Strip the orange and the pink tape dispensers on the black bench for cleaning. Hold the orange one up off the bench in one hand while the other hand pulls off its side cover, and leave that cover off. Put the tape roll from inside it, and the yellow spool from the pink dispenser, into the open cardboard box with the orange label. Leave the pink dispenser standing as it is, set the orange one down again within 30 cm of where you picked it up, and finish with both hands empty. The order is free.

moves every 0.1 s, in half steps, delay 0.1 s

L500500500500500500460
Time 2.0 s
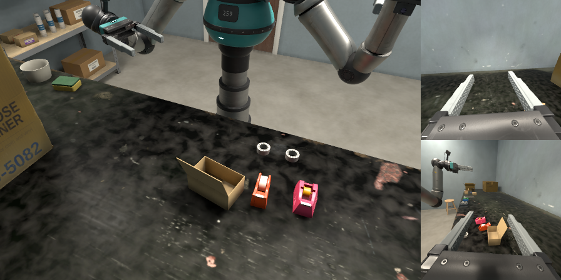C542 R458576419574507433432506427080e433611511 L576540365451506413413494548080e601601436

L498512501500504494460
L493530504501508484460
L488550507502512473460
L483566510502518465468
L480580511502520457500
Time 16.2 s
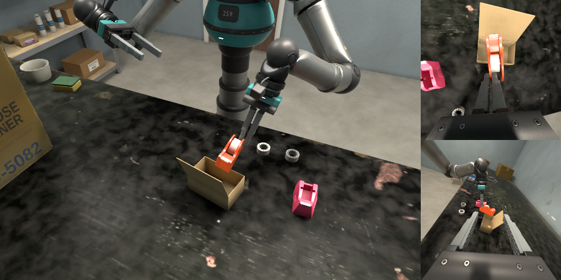C542 R459582416577532444453469417058e426604502 L515625384466592483414476545005e587603424

R503524490486480548500 L428480531525518516500
R501522490486480548500 L426480533524518517500e452498478
R498522491484480547500 L426480533524518517500e457490475
R501524490485480546500 L428478531525518516500
R501526488487480546500 L430478532527518516500
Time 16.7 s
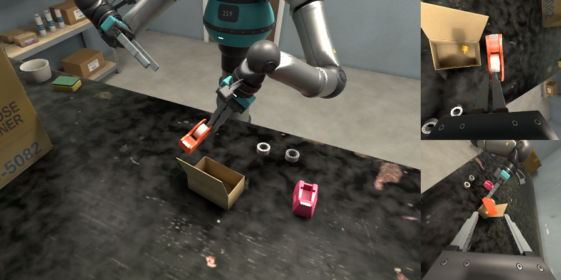C542 R460588414566558452490443418058e421597495 L494620393452587512428453551005e574601416

R510532480488482540500 L433480528525516516500
R522544473490488528500 L440480526521514514500
R527546470493494517500 L452484521516512511500
R523536478 L466488515512508508500
R517520486 L479492508507504506500
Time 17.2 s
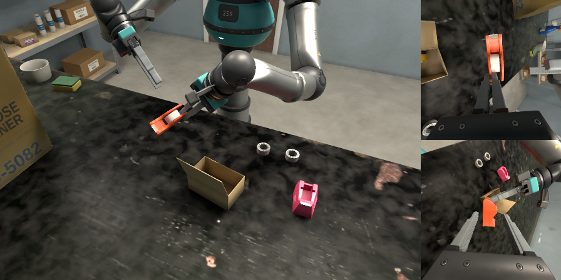C542 R464599408552572454521437425058e422596489 L477615401445575537443434548005e560600413

R508510494 L491496504503502503500
R502504499 L496498501
L498500501
R500500500
hold
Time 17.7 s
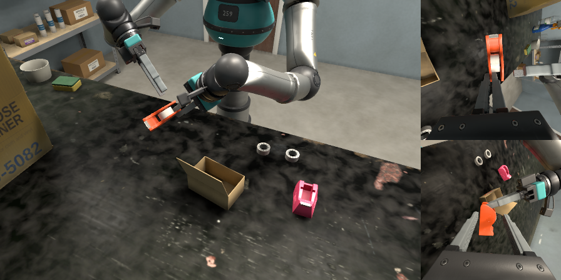C542 R466602406551572454521437425058e423598488 L474614402444572542446431547005e557600413

hold
R506514495502500499500
R509528492
R512532489501498498500
R514526489
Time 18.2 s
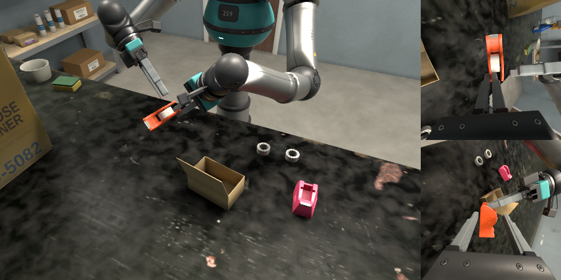C542 R467605405552572454521438425058e424599488 L474614402444572542446431547005e557600413

R514518489e514514494
R509512492
R503506497
hold
hold
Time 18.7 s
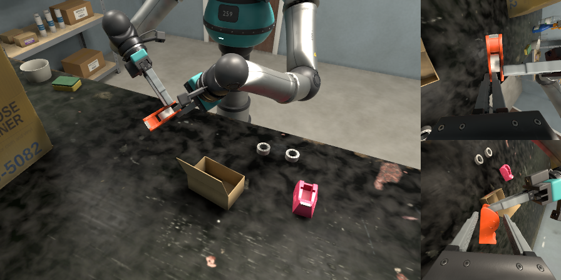C542 R469609403553572455521437425058e427601487 L474614402444572542445431547005e557600413

hold
R500500500500500500460
R500500500500500500460
R500500500500500500460
R500500500500500500460
R500500500500500500490
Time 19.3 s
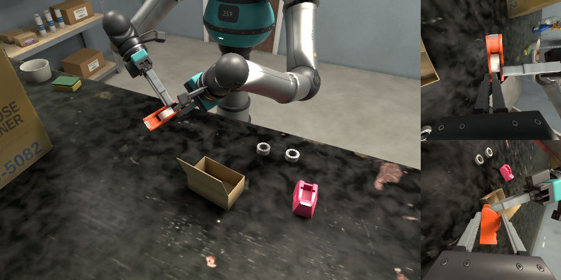C542 R469610403553572455521438425044e427601487 L474614402444572541445431547005e557600413

R501500498500500500490
R498496501500500500490
R492490506
R486482511
R482474513
R481474515
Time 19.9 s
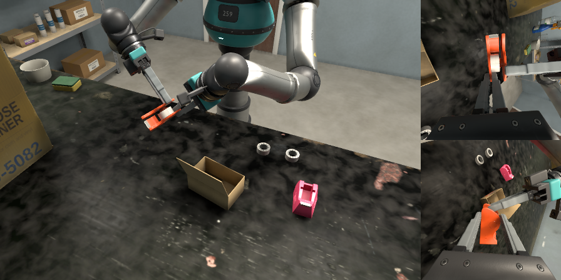C542 R468608404553572455521438425044e426600487 L474614402444572541446431547005e557600413

R483476516
R486482513
hold
hold
hold
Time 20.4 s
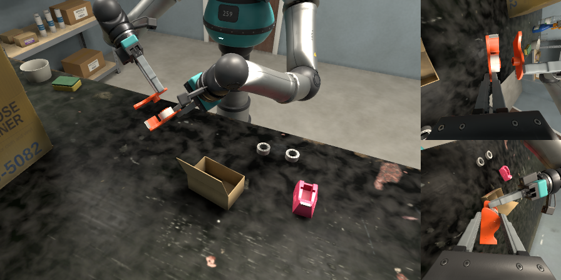C542 R464602407553572455521438425044e423598489 L474614402444572542446431547005e557600413

R482506505503502503500
R462516510505504510500
R442524514506504514500
R430534519510506517500
R427550520512508522500e488490526
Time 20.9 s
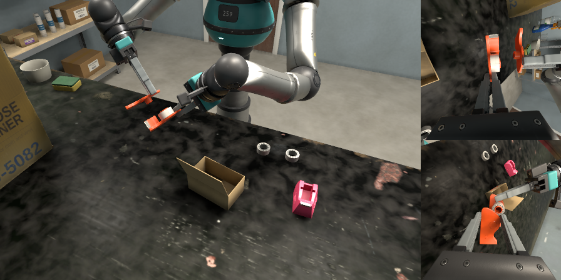C542 R456605409547577456523441422044e420596492 L474614402444572542446431547005e557600413

R436566519513508527500e496498522
R467582513513508527500e504510514
R498592506513508527500
R525592499512506524500
R535588496509506519500
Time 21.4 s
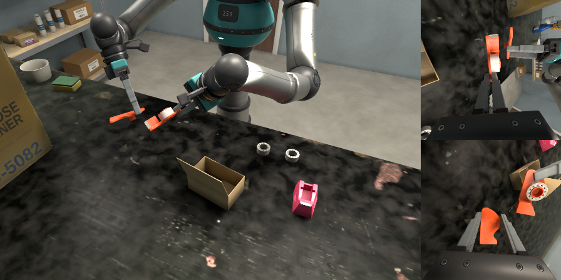C542 R444625413525590464529458414044e420597497 L474614402444572542445431547005e557600413

R533584495506506514500
R526578495505504512500
R515564498e525524499
R506550500501500502500
R502536501 L500500500
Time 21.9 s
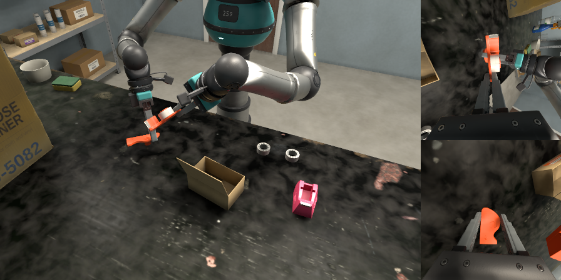C542 R452647412511595469531467411044e427604495 L474614402444572542446431547005e557600413

R500524500
R500510500
hold
R500500500
hold
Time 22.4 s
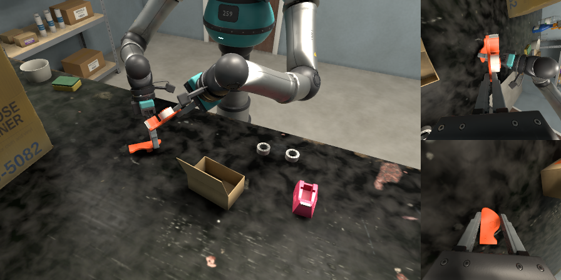C542 R452653412511595469531468411044e429606495 L474614402444572542446431547005e557600413

R500500500500502500514
hold
R500500500
hold
R499498502
R496482505
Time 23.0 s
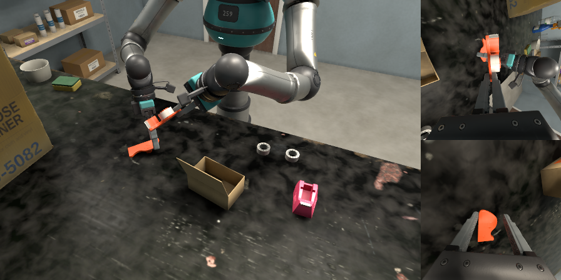C542 R452653412511595469530468410058e429606495 L474614402444572542446431547005e557600413

R493464510
R486444511499500496500
R476430510497502489500
R465420504496502484500e472472511
R462416501495502480500e475472507
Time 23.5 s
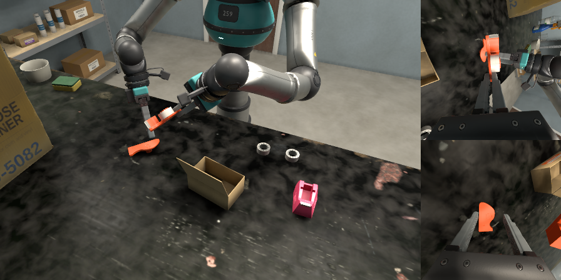C542 R449641414514594468528465411058e424602497 L474614402444572542446431547005e557600413

R465412498494504477500e476470503
R472410496495506476500e478472498
R495410488494506471500e487480486
R521414479492506469500e497490474
R550428471492506471500e508502467
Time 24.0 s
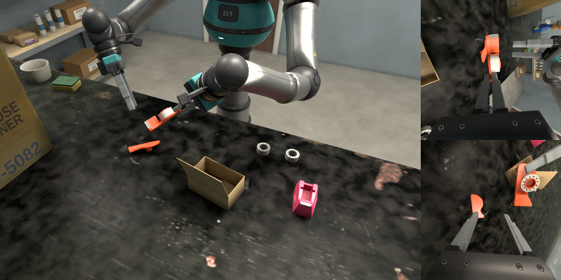C542 R442616413533586462515455412058e418594497 L474614402444572542445431547005e557600413

R572446467494506471500e519512462
R577464466493504475500e525518464
R568480468494504479500
R545500476
R524512482
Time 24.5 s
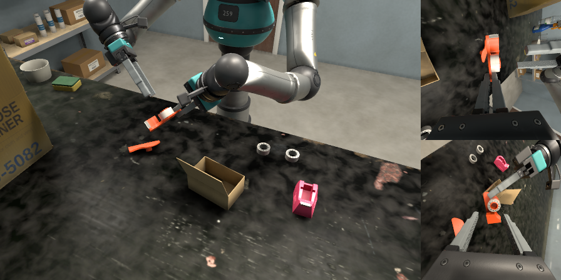C542 R459603405551573454499448415058e423597488 L474614402444572542446431547005e557600413

R511512491
R505508497
hold
hold
R500500500
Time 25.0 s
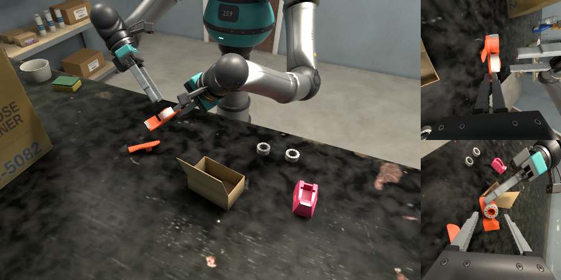C542 R462605402552572454498447415058e425599486 L474614402444572542446431547005e557600413

hold
R501502498
R509512492
R517520484498500499500
R520524483
R519524485
R514518489
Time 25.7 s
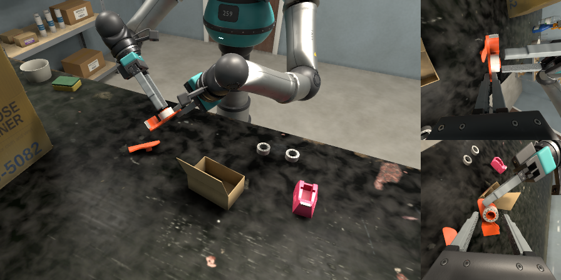C542 R466610399552572454498447415058e427601485 L474614402444572542446431547005e557600413

R509514492
hold
hold
hold
R500500500500500500497
hold
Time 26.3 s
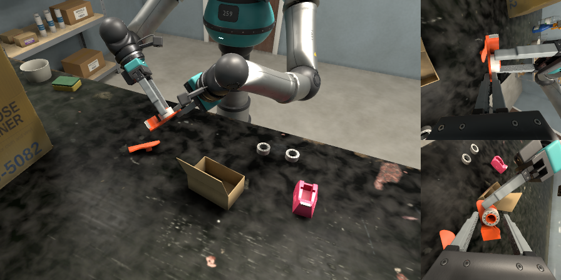C542 R467612398552572453498447415058e428602485 L474614402444572542446431547005e557600413

R500500500500500500497
hold
R500500500500500500497
hold
R500500500500500500497
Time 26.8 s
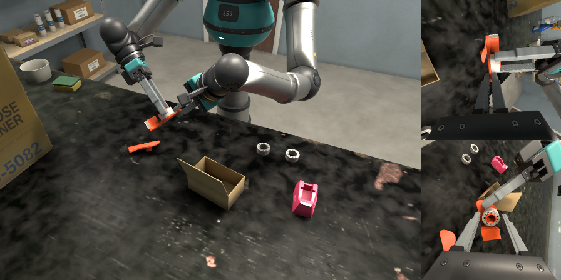C542 R467612398552572454498447415049e428602485 L474614402444572542446431547005e557600413

hold
R500500500500500500497
hold
R500500500500500500497
hold
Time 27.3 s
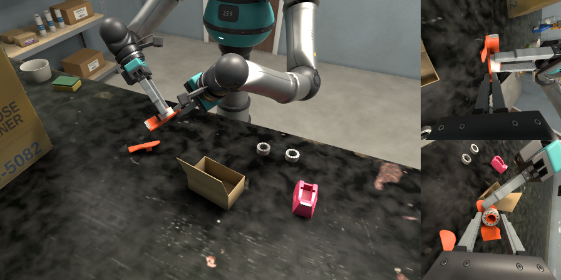C542 R467612398552572454498447415043e428602484 L474614402444572542446431547005e557600413

R500500500500500500497
hold
hold
hold
R497494503
R489486509500500500497
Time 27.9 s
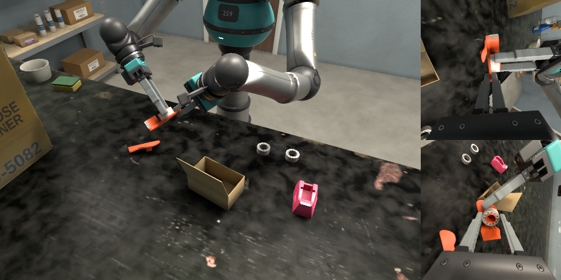C542 R467612398552572454498447415039e428602484 L474614402444572542446431547005e557600413

R483478514
R483476516
R483478514
R486480513
R491486510
